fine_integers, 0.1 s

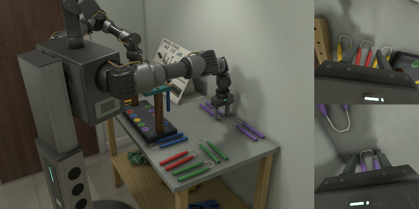R 656 -292 14, 0 0 -100, -96 29 0, 57. L 534 239 60, 0 0 -100, -29 -96 0, 58. Base. Camera -570 -1146 904, 59 65 -48, 72 -69 -4
65600,-29231,1434,-18704,25227,-54,5677,53363,23916,5978,31064,-4685,51,5817,0,0,0

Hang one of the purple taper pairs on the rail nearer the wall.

65596,-29255,1421,-18700,25226,85,4177,53358,23908,5974,31065,-4686,49,5817,-3,0,0
